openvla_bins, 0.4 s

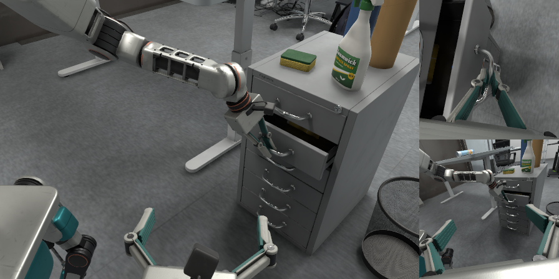R -6 111 479, 11 -42 90, 99 5 -10, 144. L 171 29 997, 50 68 54, -66 70 -27, 12. Camera 670, 1 -79 -62

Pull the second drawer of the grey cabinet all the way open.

128 128 128 128 128 128 255 111 138 115 128 128 129 0
